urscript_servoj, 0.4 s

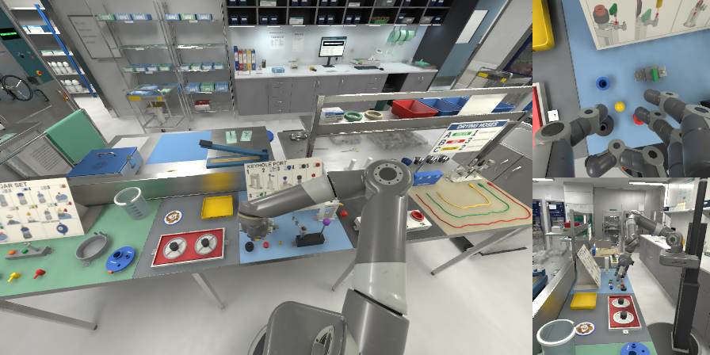R joints 16 64 77 127 -118 81 173, 438 308 87, 31 4 -95, 12 -99 0, 40, tips 0 -33 176, 30 42 178, 0 31 178, -30 -25 119. Torso joints 863. Base. Camera 21 174 838, 71 15 -68, 21 -98 0
servoj([0.2798, 1.1187, 1.3402, 2.2205, -2.0579, 1.4110, 3.0144])
rq_move(187)
set_thumb([0.000, -0.033, 0.176])
set_index([0.030, 0.042, 0.178])
set_middle([0.000, 0.031, 0.178])
set_ring([-0.030, -0.025, 0.119])
set_torso([0.863])
set_base([0.000, 0.000, 0.0000])

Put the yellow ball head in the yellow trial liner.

servoj([0.2707, 1.1398, 1.3417, 2.2154, -2.0804, 1.4330, 3.0072])
rq_move(188)
set_base([0.000, 0.000, 0.0002])
